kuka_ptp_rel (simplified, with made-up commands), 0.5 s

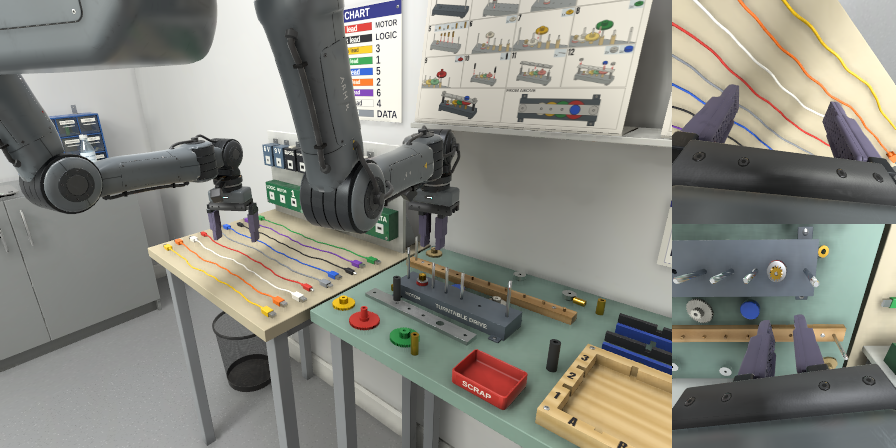R joints 9 3 18 86 -3 -95 7, 464 -379 892, -1 0 -100, 38 93 0, 24. L joints 11 -4 -18 80 2 -92 16, 481 108 876, 0 0 -100, 0 100 0, 94. Torso joints 588. Base. Camera -409 -407 1261, 90 25 -35, 25 -97 -5

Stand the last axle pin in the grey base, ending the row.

R: PTP_REL {A1 10.88, A2 0.71, A3 -8.29, A4 -15.98, A5 2.70, A6 5.17, A7 5.21}
L: PTP_REL {A1 -0.11, A2 0.00, A3 -0.04, A4 0.08, A5 0.01, A6 -0.01, A7 0.03}
